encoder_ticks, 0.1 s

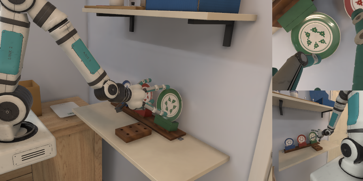R joints 24 3 143 -38 -40 22, 587 -123 167, 94 2 -35, 35 0 94, 113, tips 0 -2 143, 91 -29 144, 56 77 144, -56 77 144, -90 -29 144. Torso joints 671. Base. Camera -75 -838 534, 59 74 -32, 79 -61 4
2319,2086,3671,1617,1589,2298,113,0,-2,143,91,-29,144,56,77,144,-56,77,144,-90,-29,144,671,0,0,2048

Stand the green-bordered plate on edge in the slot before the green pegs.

2331,2037,3685,1557,1631,2357,113,0,-2,144,90,-29,144,56,77,144,-56,77,144,-91,-30,143,671,0,0,2048
